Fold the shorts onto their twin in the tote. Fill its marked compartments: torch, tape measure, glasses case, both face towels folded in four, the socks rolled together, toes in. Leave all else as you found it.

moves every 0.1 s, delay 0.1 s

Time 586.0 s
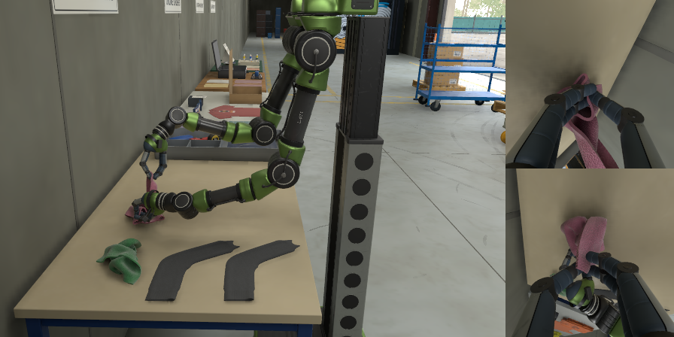C519 R409649647493594467585523548000t500488645i512503647m488504646e511617692 L400678622438561550430429500000t500507645i512501646m488494647e526622590

hold
hold
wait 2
R501498502 L501495500
R500496504t500508497i500493497m500494498 L501491500499501499500
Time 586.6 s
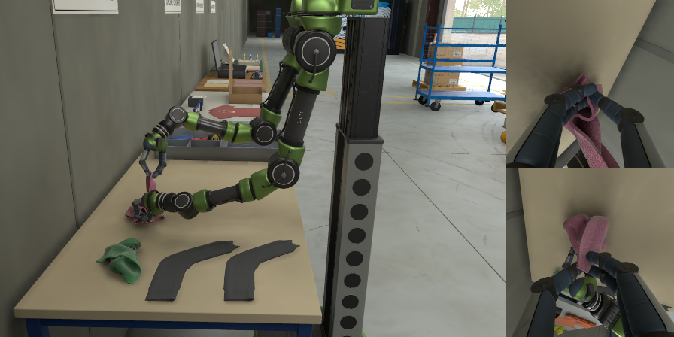C519 R408648647492593465585524546000t500488645i512503647m488504646e511617692 L400678622438561550430429500000t500507645i512501646m488494647e526622590

R500493507501501501500t500517492i500486493m500487494 L502485500498502497500
R499490509t500526485i500479488m500480489 L502480500496504495500
R499487512501501501500t500527483i500478487m500480488 L503473499495504494500
R498485515501501501500 L503468499494505493500
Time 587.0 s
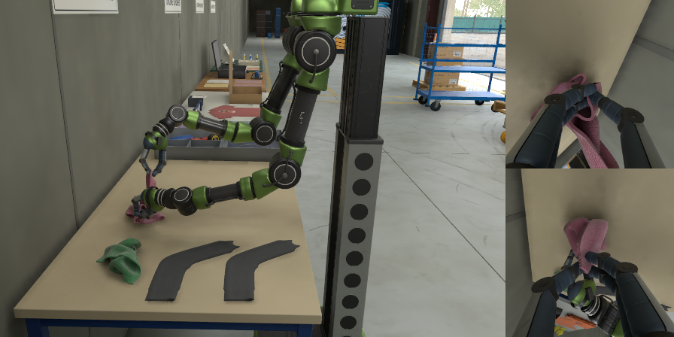C519 R408647648492593465585524546000t500490645i512502646m488502646e511617692 L400675622441563550428430503000t500507645i512501646m488494647e527622590

R498483517501501501500t500526485 L503465498493505493500
R498483517501501501500 L502465498493505492500
R498482517501501501500 L503465498493505492500
R498483517501501501500 L503465498493505492500
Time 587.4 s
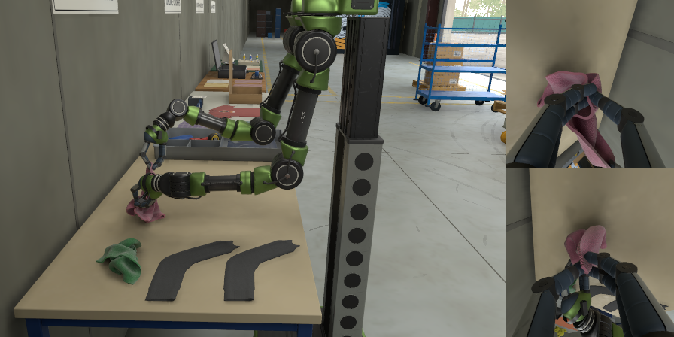C519 R407642653490594467586525545000t500491644i512501646m488502645e510617693 L401664622448571548424436512000t500507645i512501646m488494647e529623589

R498483517501501501500 L503465498493505492500
R498483516501501501500 L503465498493505492500
R498483516501501501500 L503465499493505491500
R498483517501502501500 L503465499493506491500
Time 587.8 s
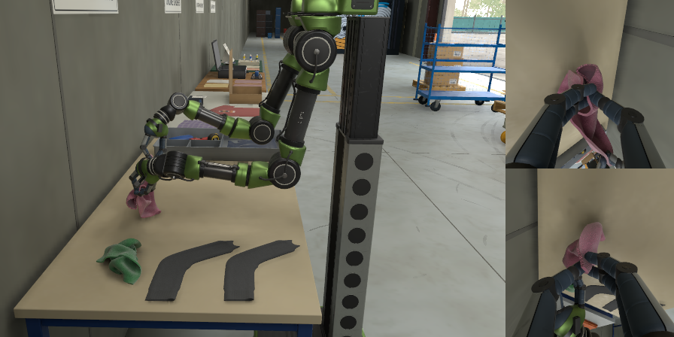C519 R407637659489594468586525545000t500491644i512501646m488502645e509617695 L401653621457579544420444522000t500507645i512501646m488494647e526622589

R498483517501502501500 L503464499493506492500
R498483517501502502500 L503465499493506492500
R498483517 L503465499493505492500
R499483516502501501500 L503465499493505492500
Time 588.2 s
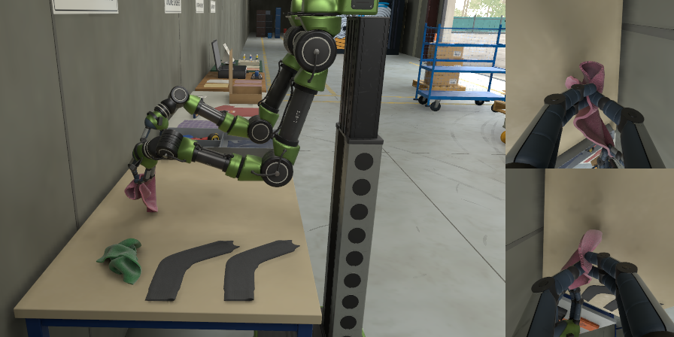C519 R406631665487594469586526543000t500491644i512501646m488502645e508616696 L402642621467586540417454531000t500507645i512501646m488494647e520621590

R498482516 L503465499493505492500
R498483516502501501500 L503465498493505492500
R498484515 L503468499494505493500
R499487513501501501500 L503472499495505494500
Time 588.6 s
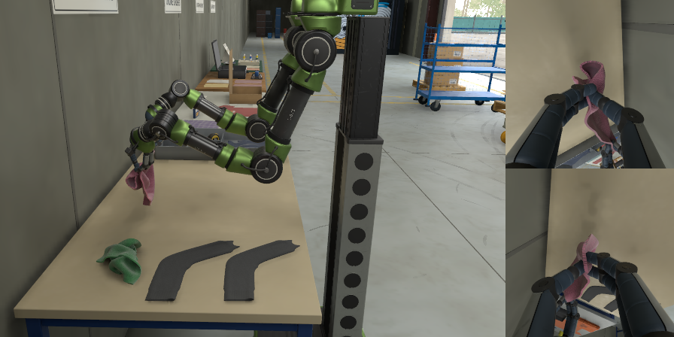C519 R405626670486595471587526543000t500491644i512501646m488502645e506615697 L403631620477591534415464539000t500507645i512501646m488494647e511618590

R500490510 L503478499496504495500
R500492508 L502484499497503496500
L502490500
hold
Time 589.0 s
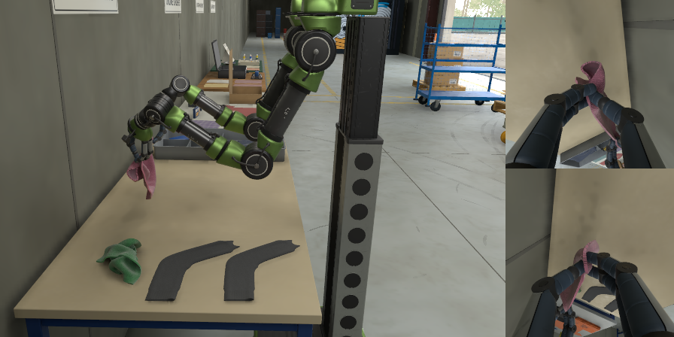C519 R405622674485595472587526542000t500491644i512501646m488502645e505615698 L404623620484594530415472545000t500507645i512501646m488494647e505615591

hold
hold
L501499499
hold
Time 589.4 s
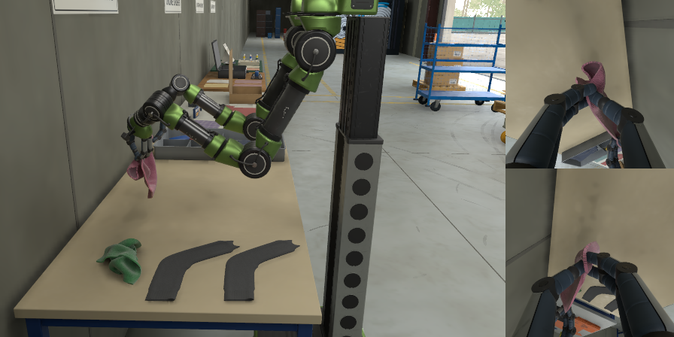C519 R404622674485595472587526542000t500491644i512501646m488502645e505615699 L404622620485594529415473546000t500507645i512501646m488494647e504615591

hold
hold
hold
hold
hold
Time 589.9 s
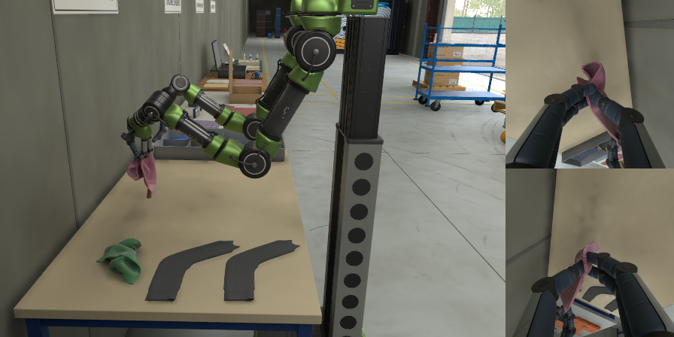C519 R404622674485595472587526542000t500491644i512501646m488502645e504615699 L404622620485594529415473546000t500507645i512501646m488494647e504615591

hold
R501497497500500501500 L503500497t500473483i500519488m500522487
R501495493501499501500 L505501493t500487491i500504495m500508493
R501492488501498501500 L507502487t500511499i500482500m500487499
R500489483502497501500 L510503482t500520501i500475502m500476500
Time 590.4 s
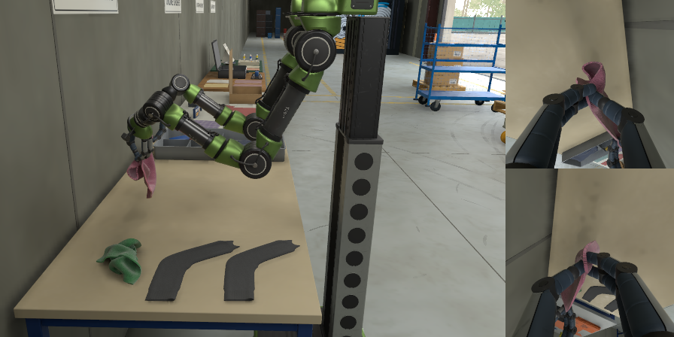C519 R404621673485595472586527543000t500491644i512501646m488502645e504614698 L404623619485594529415473546000t500506644i512499645m488493646e504615591

R500487478502495501500 L512504477t500526502i500470501m500475500
R500485473502494501500 L515505473i500480501m500484500
R500484471502494501500 L516505470t500509500i500490500m500494500
R499482470502494501500 L517506470i500497500
